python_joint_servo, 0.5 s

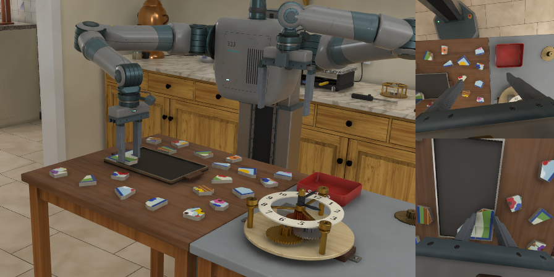R joints 94 33 -104 103 -90 78 -11, 596 -147 36, 0 0 -100, 99 -16 0, 51. L joints 115 60 -95 124 -70 97 -116, 465 309 243, 0 0 -100, 0 100 0, 128. Torso joints 657. Base. Camera 1874 923 607, -82 -50 -29, -53 85 4
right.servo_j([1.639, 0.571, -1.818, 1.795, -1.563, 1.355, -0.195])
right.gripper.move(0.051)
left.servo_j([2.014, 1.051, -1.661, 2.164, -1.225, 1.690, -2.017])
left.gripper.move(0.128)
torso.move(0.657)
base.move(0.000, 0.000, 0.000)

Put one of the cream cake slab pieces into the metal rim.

right.servo_j([1.628, 0.569, -1.822, 1.789, -1.573, 1.347, -0.198])
right.gripper.move(0.046)
